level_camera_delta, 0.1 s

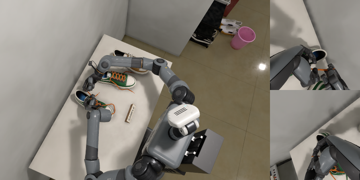R -171 1265 434, -28 14 -95, -47 85 26, 0, tips 17 40 107, 24 49 108, 6 45 63, -14 43 56. L -149 1295 414, -17 27 95, 54 -78 32, 3, tips 17 -32 108, 25 -61 109, 6 -44 75, -13 -40 66. Base. Camera 1452, 10 93 34, 99 -11 0

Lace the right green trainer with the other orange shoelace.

R500500500500500500500t501505498i500496498m500500501r500500500 L497504516500500500499t500500500i500500500m500500500r500500500 B500500500
